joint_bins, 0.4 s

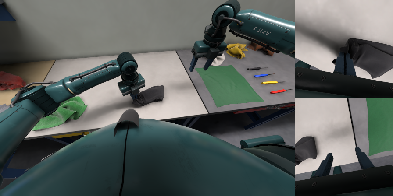R joints 87 59 -83 100 -91 95 -139, 467 -308 969, 0 0 -100, -2 -100 0, 60. L joints 63 16 -75 96 65 -97 97, 425 12 852, 1 -2 -100, 39 -92 3, 3. Torso joints 380. Base. Head -8 55. Camera 101 -10 1296, 57 -8 -82, -14 -99 0

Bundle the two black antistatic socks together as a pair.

128 142 130 129 129 130 127 140 141 109 132 112 136 115 125 0 128 128 128 128 128 128
